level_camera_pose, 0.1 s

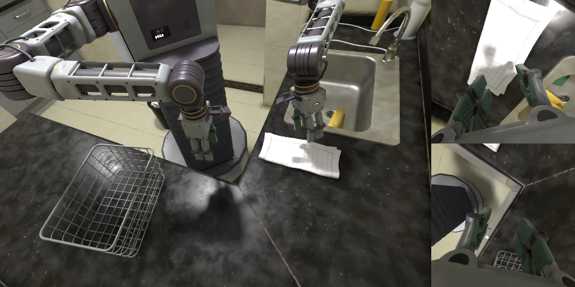R -103 513 390, 0 100 0, -19 0 -98, 54. L 215 560 459, 16 97 -19, -32 23 92, 57. Camera 1408, -11 78 61, 99 14 0
R474628348500600500481500402054 L554640365516597481468523592057

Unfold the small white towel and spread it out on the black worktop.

R484631352500600500478500402054 L561640363511598483484518597060
